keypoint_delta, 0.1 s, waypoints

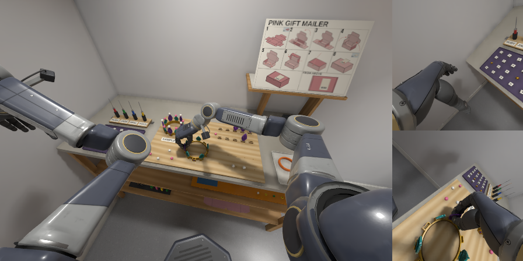R -59 527 413, -4 100 0, -100 -4 -3, 0, tips 16 39 124, 24 52 126, 7 53 125, -10 43 56, -22 42 50. L -509 315 313, 0 100 -1, 89 0 -45, 96, tips 15 12 123, 21 -106 124, 4 -106 125, -13 -107 122, -28 -104 102. Base. Camera 594, 0 71 70, 100 0 0

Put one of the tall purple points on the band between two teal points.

R500502501500499498500499498t499500500i500499500m500499500r500500500l500500500 L500500500 B500499500
